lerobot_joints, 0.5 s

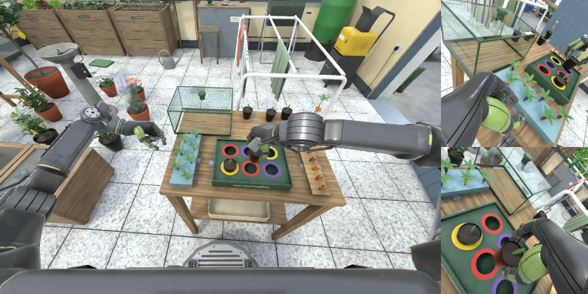R joints 85 52 -92 130 -129 69 -116, 426 -124 115, 0 0 -100, 93 36 0, 42, tips 15 17 124, 24 75 125, 6 74 125, -10 42 56, -22 42 51. L joints 42 46 -33 71 113 -83 -5, 475 227 89, -55 -65 -53, -81 57 14, 10, tips 15 -29 124, 16 -64 125, 6 -43 75, -10 -40 66, -21 -39 60. Torso joints 428. Base. Head 0 52. Camera 98 1 550, 62 0 -78, 0 -100 0
{"right_j1.pos": 84.9, "right_j2.pos": 52.1, "right_j3.pos": -92.1, "right_j4.pos": 129.7, "right_j5.pos": -129.5, "right_j6.pos": 68.5, "right_j7.pos": -116.2, "right_grip.pos": 44, "right_thumb_x.pos": 14.8, "right_thumb_y.pos": 17.3, "right_thumb_z.pos": 124.1, "right_index_x.pos": 23.9, "right_index_y.pos": 74.5, "right_index_z.pos": 125.2, "right_middle_x.pos": 5.7, "right_middle_y.pos": 74.1, "right_middle_z.pos": 125.1, "right_ring_x.pos": -10.1, "right_ring_y.pos": 42.2, "right_ring_z.pos": 56.0, "right_little_x.pos": -21.7, "right_little_y.pos": 41.6, "right_little_z.pos": 51.2, "left_j1.pos": 41.6, "left_j2.pos": 45.8, "left_j3.pos": -33.1, "left_j4.pos": 70.7, "left_j5.pos": 112.8, "left_j6.pos": -83.2, "left_j7.pos": -5.1, "left_grip.pos": 10, "left_thumb_x.pos": 15.3, "left_thumb_y.pos": -28.9, "left_thumb_z.pos": 124.0, "left_index_x.pos": 15.6, "left_index_y.pos": -63.9, "left_index_z.pos": 124.9, "left_middle_x.pos": 6.1, "left_middle_y.pos": -43.4, "left_middle_z.pos": 74.6, "left_ring_x.pos": -9.8, "left_ring_y.pos": -40.1, "left_ring_z.pos": 65.9, "left_little_x.pos": -21.1, "left_little_y.pos": -38.6, "left_little_z.pos": 60.0, "t1.pos": 427.6, "forward.pos": 0.0, "left.pos": 0.0, "turn_left.pos": 0.0, "pan.pos": -0.1, "tilt.pos": 51.5}

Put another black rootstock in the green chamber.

{"right_j1.pos": 81.9, "right_j2.pos": 50.4, "right_j3.pos": -93.4, "right_j4.pos": 132.7, "right_j5.pos": -134.5, "right_j6.pos": 70.5, "right_j7.pos": -111.6, "right_grip.pos": 28, "right_thumb_x.pos": 16.0, "right_thumb_y.pos": 28.8, "right_thumb_z.pos": 122.6, "right_index_x.pos": 22.7, "right_index_y.pos": 68.3, "right_index_z.pos": 123.6, "right_middle_x.pos": 5.6, "right_middle_y.pos": 67.6, "right_middle_z.pos": 123.4, "right_ring_x.pos": -10.6, "right_ring_y.pos": 42.5, "right_ring_z.pos": 55.6, "right_little_x.pos": -21.4, "right_little_y.pos": 41.6, "right_little_z.pos": 51.1, "left_j1.pos": 41.6, "left_j2.pos": 45.8, "left_j3.pos": -33.1, "left_j4.pos": 70.7, "left_j5.pos": 112.8, "left_j6.pos": -83.2, "left_j7.pos": -5.1, "left_grip.pos": 11, "left_thumb_x.pos": 15.2, "left_thumb_y.pos": -29.4, "left_thumb_z.pos": 123.9, "left_index_x.pos": 15.4, "left_index_y.pos": -64.3, "left_index_z.pos": 124.9, "left_middle_x.pos": 6.4, "left_middle_y.pos": -43.6, "left_middle_z.pos": 74.7, "left_ring_x.pos": -10.1, "left_ring_y.pos": -40.3, "left_ring_z.pos": 66.5, "left_little_x.pos": -21.3, "left_little_y.pos": -38.7, "left_little_z.pos": 59.8, "t1.pos": 427.6, "forward.pos": 0.1, "left.pos": 0.0, "turn_left.pos": 0.0, "pan.pos": 0.0, "tilt.pos": 51.5}
